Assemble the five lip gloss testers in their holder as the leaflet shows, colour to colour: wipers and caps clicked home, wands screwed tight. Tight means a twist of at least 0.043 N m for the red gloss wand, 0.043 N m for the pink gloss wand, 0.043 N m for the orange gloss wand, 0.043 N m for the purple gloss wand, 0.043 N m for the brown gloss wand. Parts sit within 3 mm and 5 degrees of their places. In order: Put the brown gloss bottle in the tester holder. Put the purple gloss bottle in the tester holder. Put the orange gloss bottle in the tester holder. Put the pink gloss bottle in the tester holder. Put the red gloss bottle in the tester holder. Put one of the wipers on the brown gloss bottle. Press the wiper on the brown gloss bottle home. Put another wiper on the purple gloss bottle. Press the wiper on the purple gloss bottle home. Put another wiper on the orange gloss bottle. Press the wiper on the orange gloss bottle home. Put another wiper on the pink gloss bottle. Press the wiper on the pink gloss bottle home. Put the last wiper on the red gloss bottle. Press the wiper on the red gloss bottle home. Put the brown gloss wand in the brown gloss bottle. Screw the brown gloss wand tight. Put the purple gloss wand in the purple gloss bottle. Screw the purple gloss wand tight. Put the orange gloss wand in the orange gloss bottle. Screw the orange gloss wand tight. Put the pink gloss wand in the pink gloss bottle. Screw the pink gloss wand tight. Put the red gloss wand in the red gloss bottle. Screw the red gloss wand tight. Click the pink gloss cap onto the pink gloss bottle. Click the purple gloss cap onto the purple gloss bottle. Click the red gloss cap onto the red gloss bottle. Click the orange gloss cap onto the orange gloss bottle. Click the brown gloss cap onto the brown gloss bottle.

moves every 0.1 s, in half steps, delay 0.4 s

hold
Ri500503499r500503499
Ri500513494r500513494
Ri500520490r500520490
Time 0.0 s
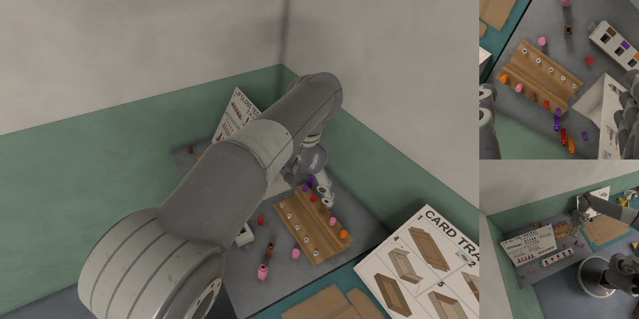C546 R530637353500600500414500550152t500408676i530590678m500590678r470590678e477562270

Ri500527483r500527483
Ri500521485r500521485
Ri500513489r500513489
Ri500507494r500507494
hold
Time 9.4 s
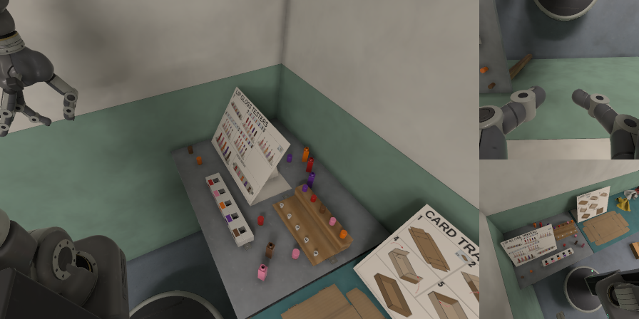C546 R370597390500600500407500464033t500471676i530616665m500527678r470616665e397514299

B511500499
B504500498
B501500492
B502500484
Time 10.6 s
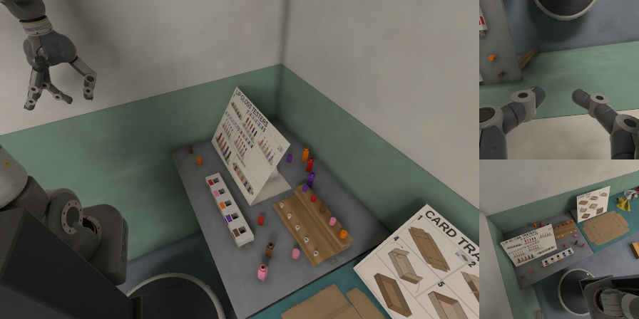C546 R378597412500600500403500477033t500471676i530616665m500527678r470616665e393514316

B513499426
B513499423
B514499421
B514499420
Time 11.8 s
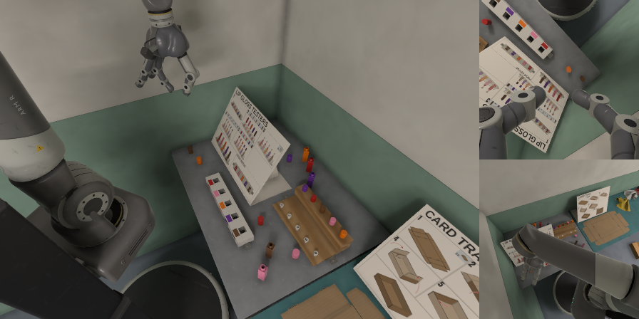C546 R454597417500600500410500543033t500471676i530616665m500527678r470616665e405514333

B509499451
B507499460
R499500502 B506499468
B504499475
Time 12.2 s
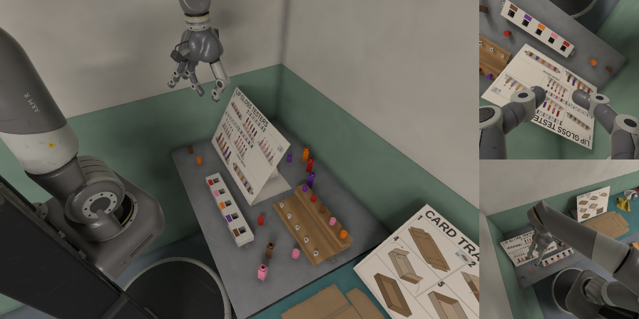C546 R475597408500600500420500560033t500471676i530616665m500527678r470616665e411514335

B503499484
R499500502 B501499492
hold
hold
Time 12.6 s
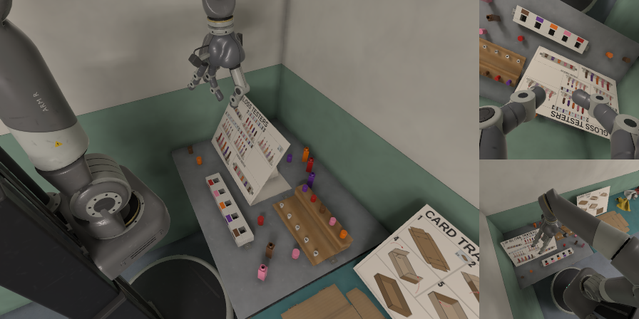C546 R486597401500600500428500569033t500471676i530616665m500527678r470616665e413514336

hold
hold
R507506486500514500500 B500500500
R516516470502528501500
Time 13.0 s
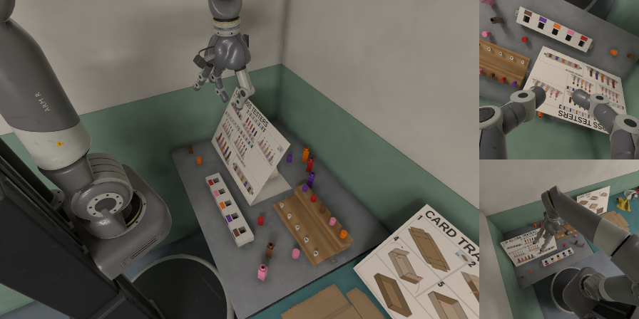C546 R488597400500600500429500570033t500471676i530616665m500527678r470616665e414514337

R527530449502538501500
R534544431502544501500
R535560423502546501500
R532570418502548501500
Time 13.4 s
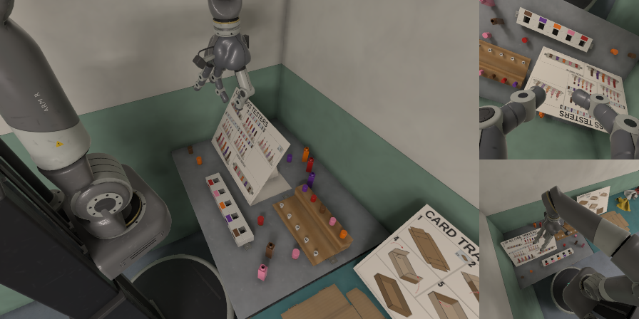C546 R489598398500600500434500575033t500471676i530616665m500527678r470616665e414514336

R525578420503548499500
R522584425503548499500
R515590431501546498500
R513594434501544498500
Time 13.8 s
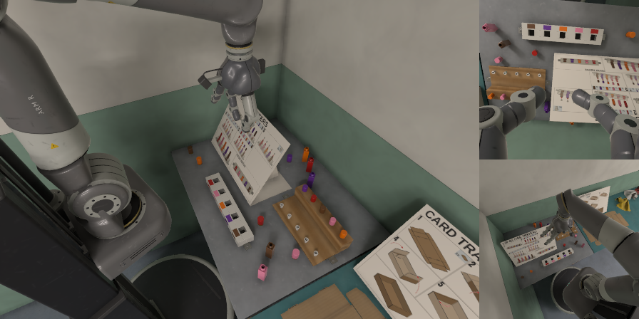C546 R497609383499600502463498593033t500471676i530616665m500527678r470616665e415514336

R510598439501542498500
R510600442501540498500
R513602446501538498500
R516604448501536498500
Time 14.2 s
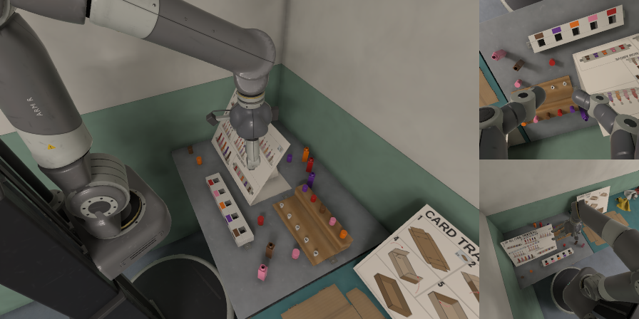C546 R501629367499600504499496600033t500471676i530616665m500527678r470616665e420514337

R521604447502532497500
R529600447501528496500
R535590451499522497500
R539576456499518497500r500506495
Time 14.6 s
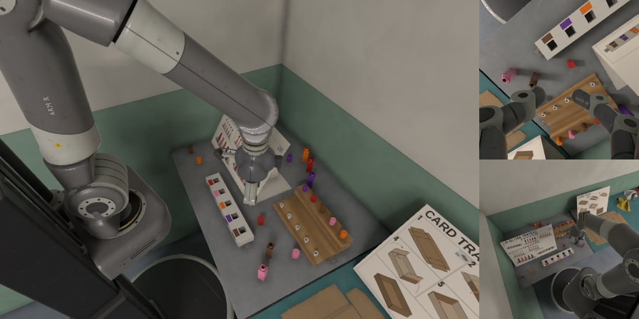C546 R504651355500600505529495596033t500471676i530616665m500527678r470616665e434516340

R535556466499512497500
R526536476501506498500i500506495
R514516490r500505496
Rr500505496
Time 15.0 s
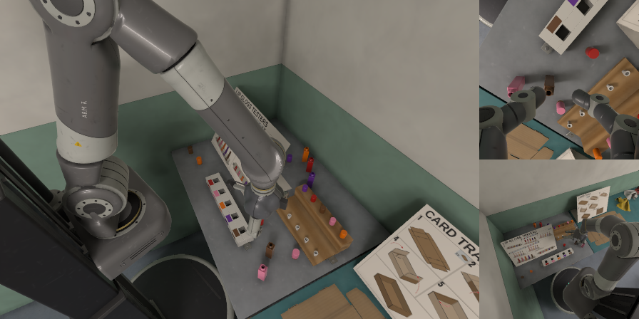C546 R511672344502600505548495588033t500471676i530616665m500527678r470616665e455523342

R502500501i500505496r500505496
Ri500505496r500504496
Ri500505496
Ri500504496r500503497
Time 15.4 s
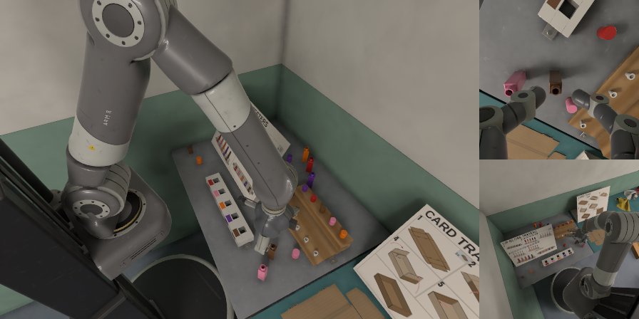C546 R515679339502600506552494585033t500471676i530618663m500527678r470620661e462526341

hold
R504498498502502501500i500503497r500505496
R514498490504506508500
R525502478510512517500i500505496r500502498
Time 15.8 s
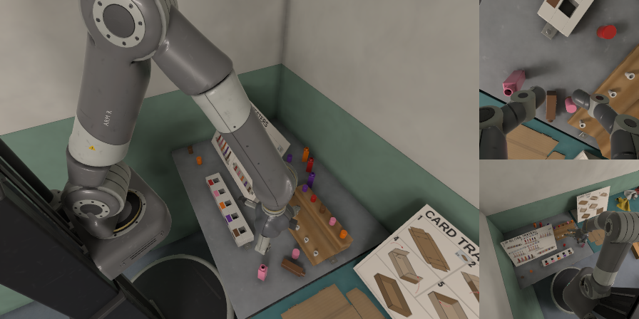C546 R516679339503600505552494585033t500471676i530623659m500527678r470621660e462526341

R542510463518516524500
R554518452523520530500i500502498
R558532450526522532500
R556546456527522528500
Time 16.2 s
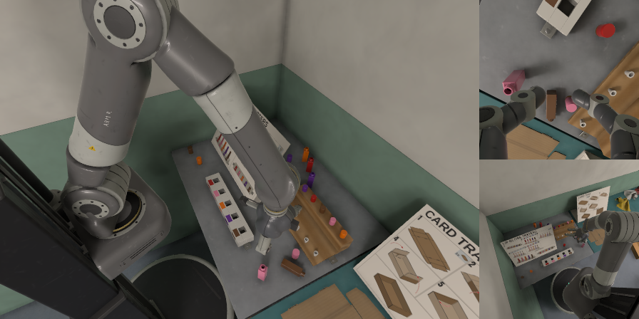C546 R517679338499600508555494583033t500471676i530622659m500527678r470625657e466528339

R552556465523520523500
R545558473519516518500
R535548480514510512500
R526532486508506506500
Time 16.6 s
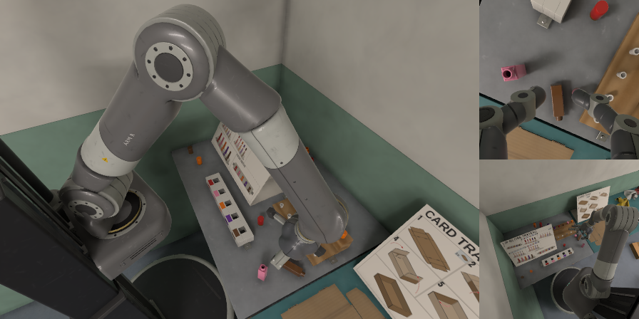C546 R529684329479594526568495573033t500471676i530625657m500527678r470625657e485545327

R513514495
R503504499
hold
hold
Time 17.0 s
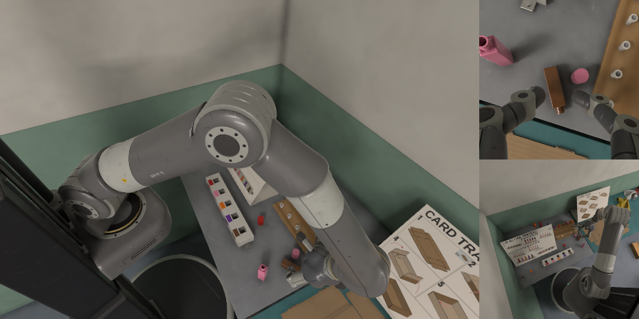C546 R538695324471587540576495565033t500471676i530625657m500527678r470625657e497562319

R498512499
R497526498
R497536498
R498534499
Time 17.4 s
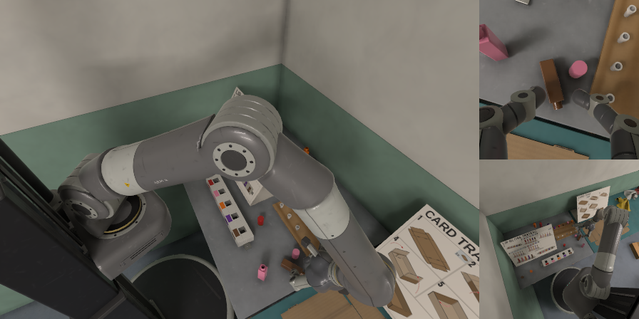C546 R539696323471587541576495565033t500471676i530625657m500527678r470625657e497563318

R500520500
hold
hold
hold
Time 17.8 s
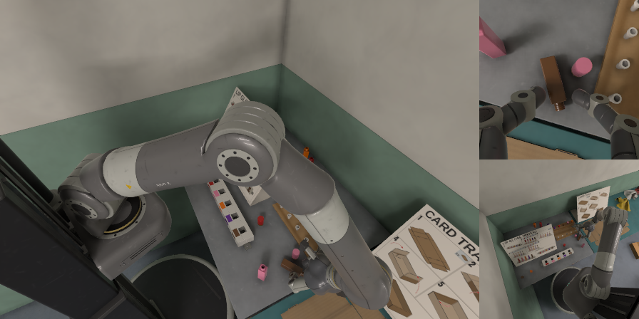C546 R538702323471586541576495565033t500471676i530625657m500527678r470625657e499567317

R500500500t500504500m500496500
Rt500505500m500495500
Rt500505500m500495500
Rt500505500m500495500
Rt500505500m500495500
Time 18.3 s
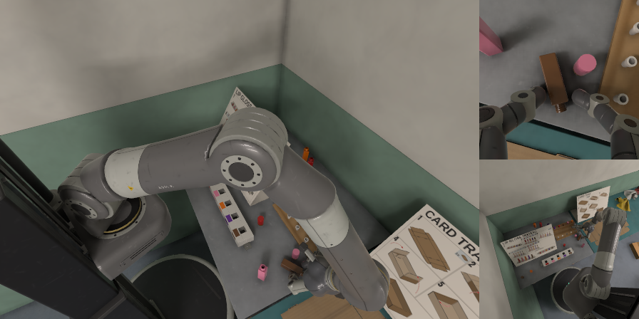C546 R538703323471587541576495565033t500471676i530625657m500527678r470625657e499567317

Rt500501500m500499500
Rt500503499i500498501m500495498r500498501
Rt500507497i500494505m500489495r500494505
Rt500510496i500493506m500485494r500493506
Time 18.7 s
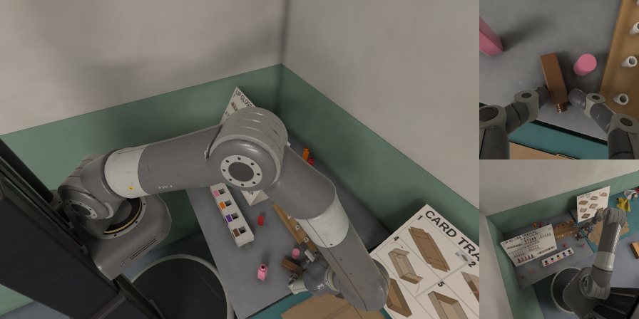C546 R538703323471587541576495565022t500476676i530625657m500521678r470625657e499567317

Rt500506498i500492506m500491497r500492506
Rt500503499i500492506m500496499r500492506
Ri500492506r500492506
Ri500492505m500495499r500492505
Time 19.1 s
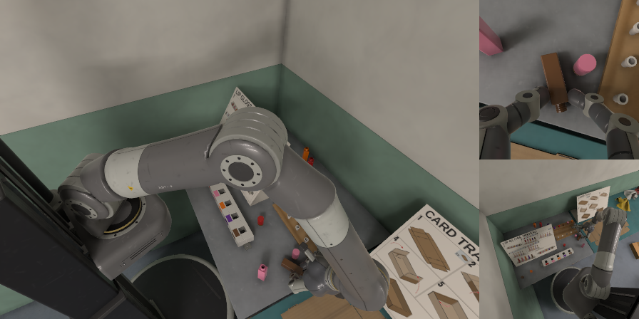C546 R538703323471587541576495565019t500477676i530621660m500519677r470621660e499567317

R500498500t500505499i500492505m500492498r500492505
R498492499t500506498i500492505m500491497r500492505
R497484501t500507497i500492505m500490496r500492505
R499474502t500508497i500492504m500489496r500492505
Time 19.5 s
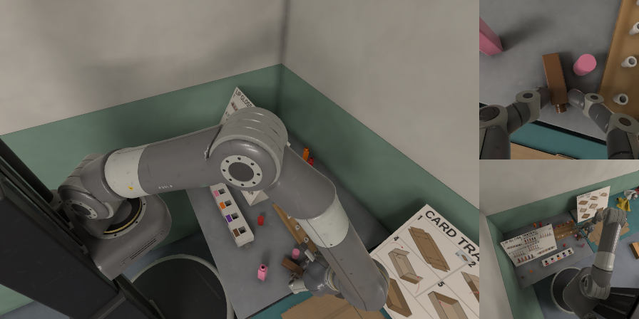C546 R538703323471587541576495565020t500477676i530611667m500520678r470613666e499567317

R500468500498498499500t500505498m500493498r500492504
R499472502491488489500t500503499m500496499r500495502
R497478505483478479500i500502499r500499500
R494480508479472471500t500504499m500495498r500502499
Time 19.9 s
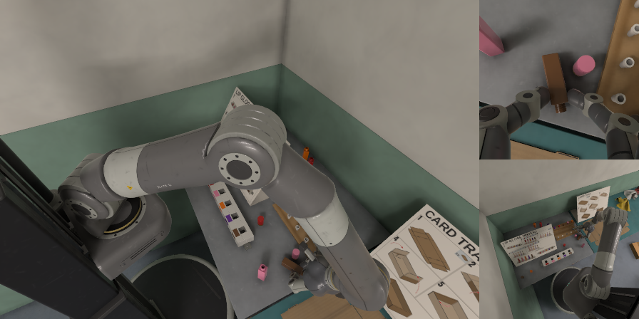C546 R538701323471587541576495565019t500477675i530601673m500519677r470604672e498564318

R492480504477468465500t500505498i500501499m500493497r500501500
R491482503479468464500t500506498i500498501m500491497r500498501
R491484503481470463500t500507498i500497501m500490497r500496502
R491486503486472467500t500508497i500497502m500489496
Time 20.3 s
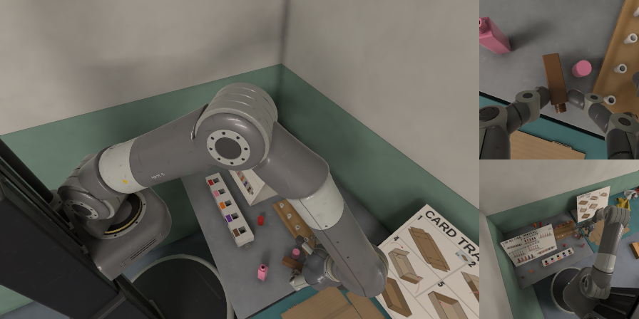C546 R538695323478593530568492573020t500477676i530598675m500520678r470599674e492553324

R490488500490474469500t500509497m500488496r500497501
R489490498491476470500i500498501
R489492498493476471500m500487496
R491494499496478471500t500508498m500490497
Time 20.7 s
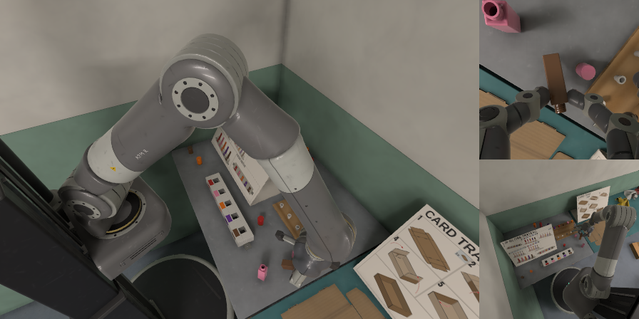C546 R537692324499599514546488588019t500477675i530597675m500519677r470597675e481541327

R492496497499480473500t500509497m500488496
R491498496500482476500
R492498497500484478500
R492498497502484479500
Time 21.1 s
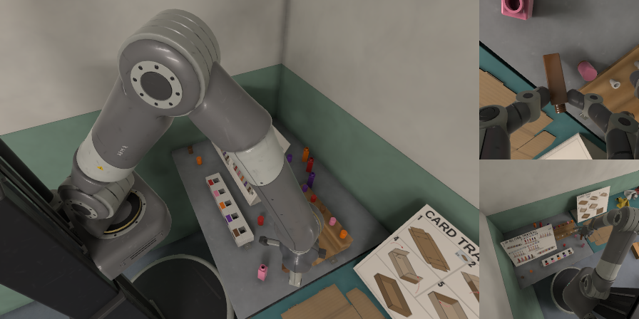C546 R535690323520598510525485596018t500477675i530594676m500519677r470595676e473535319

R493498496502484479500
R493498496503484478500
R492500497506482477500
R492500497507482476500
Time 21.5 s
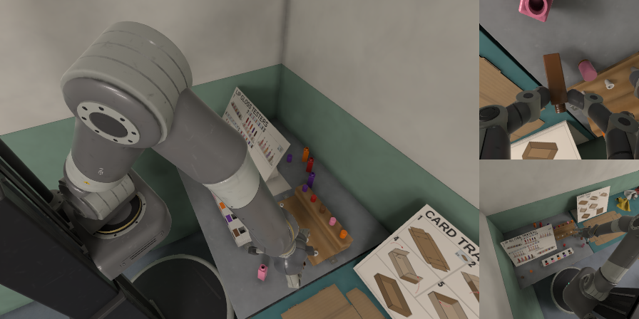C546 R533689323535593513509483598018t500477675i530594676m500519677r470595676e466537301

R492502494507482476500e447558396
R492502494506482477500e451552416
R493502496506486480500e470534451
R495502497507490486500e490516479
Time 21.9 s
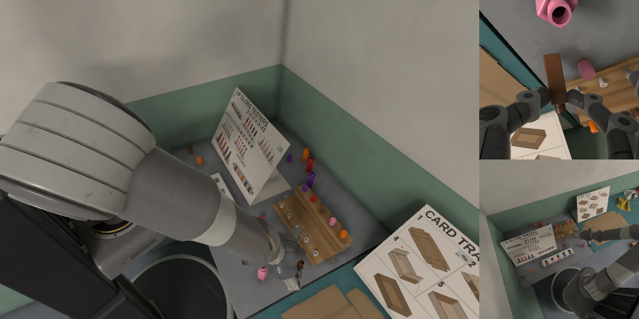C546 R532689322547586520493481598018t500477675i530594676m500519677r470595676e457544280

R497502498505490489500t500508497m500489496e497508491
R495502497505490489500t500505498m500494498e497510491
R492504497507488486500t500504499i500503499m500496499r500503499e497516486
R491504496510484482500i500505498r500505498e499522480
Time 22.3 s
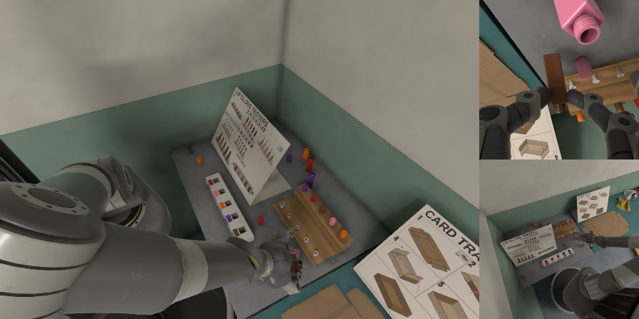C546 R531688321557576529479479596018t500477675i530594676m500519677r470595676e451551269

R490504493512480479500i500506497r500505498e500530476
R488506492515478474500m500493498e501542469
R485510494516476472500i500499500m500494498r500499500e507550468
R483510496515478478500i500499500m500493498r500499500e511544476
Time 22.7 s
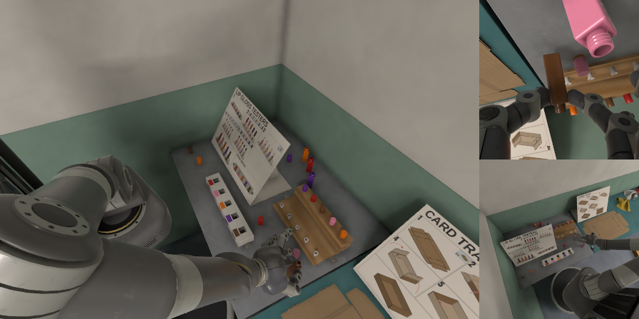C546 R530689321562569538469477592019t500477676i530596676m500520678r470596675e451554266

R488508497510486485500t500506498i500498501m500492497r500498501e513530487
R494504498506494492500t500505498i500499501m500493498
Rt500504499i500500501m500495499r500501500
Ri500502499r500502499
